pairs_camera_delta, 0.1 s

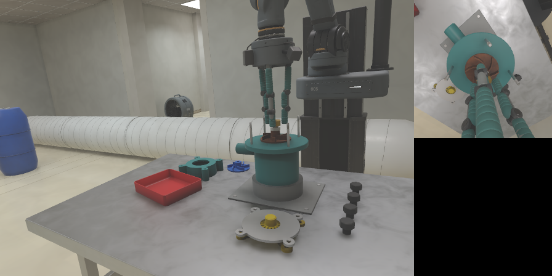R 178 -48 714, 10 97 24, 46 -26 85, 35. Camera 1104, -9 -97 -23

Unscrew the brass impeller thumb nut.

position x=+0 y=+0 z=+0 rotation rx=+3.2 ry=+28.5 rz=+7.1
